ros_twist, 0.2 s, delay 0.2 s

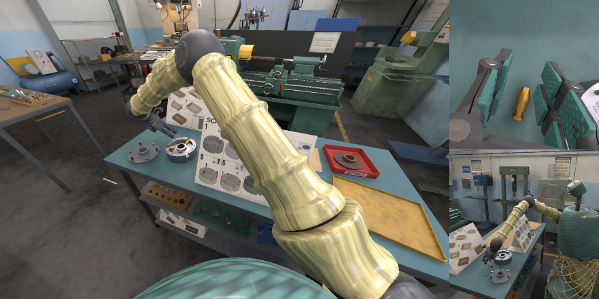R 932 11 64, 29 -48 -83, -86 -51 0, 36. Base. Head -20 40. Camera 130 -30 553, 72 -27 -64, -35 -94 0

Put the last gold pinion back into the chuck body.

twist: {linear: {x: -0.004, y: -0.004, z: -0.065}, angular: {x: 0.00, y: 0.00, z: 0.00}}
gripper: {position: 0.030}
cmd_vel: {linear: {x: 0.000, y: 0.000}, angular: {z: 0.00}}
head: {pan: 0.00, tilt: 0.00}
